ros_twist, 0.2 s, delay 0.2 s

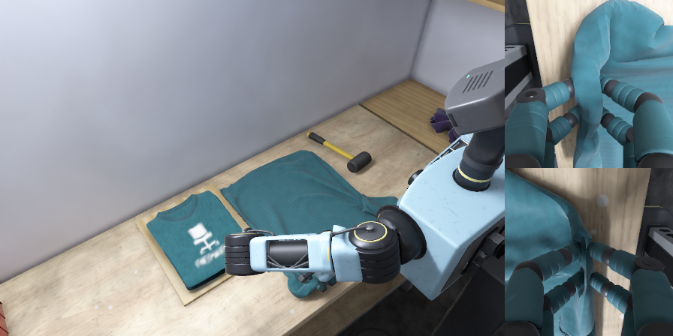R 267 -237 920, 8 -1 -100, -100 0 -8, 0, tips 18 -10 129, 19 6 128, -19 7 128, -19 -9 129. L 265 160 921, 8 0 -100, 100 0 8, 0, tips 19 9 129, 19 -6 129, -19 -8 130, -19 8 130. Base. Camera -153 632 2049, 61 -37 -71, -56 -83 -5

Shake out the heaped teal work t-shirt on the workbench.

right_twist: {linear: {x: -0.013, y: -0.002, z: -0.023}, angular: {x: 0.00, y: 0.07, z: 0.04}}
right_gripper: {position: 0.000}
right_thumb: {thumb_x: 0.000, thumb_y: -0.006, thumb_z: 0.000}
right_index: {index_x: 0.000, index_y: 0.007, index_z: 0.009}
right_middle: {middle_x: 0.000, middle_y: 0.006, middle_z: 0.008}
right_ring: {ring_x: 0.000, ring_y: -0.005, ring_z: 0.005}
left_twist: {linear: {x: -0.013, y: -0.001, z: -0.022}, angular: {x: -0.01, y: 0.05, z: 0.00}}
left_gripper: {position: 0.000}
left_thumb: {thumb_x: 0.001, thumb_y: 0.017, thumb_z: 0.012}
left_index: {index_x: 0.000, index_y: -0.019, index_z: 0.020}
left_middle: {middle_x: 0.000, middle_y: -0.020, middle_z: 0.016}
left_ring: {ring_x: 0.000, ring_y: 0.023, ring_z: 0.020}
cmd_vel: {linear: {x: 0.000, y: 0.000}, angular: {z: 0.00}}
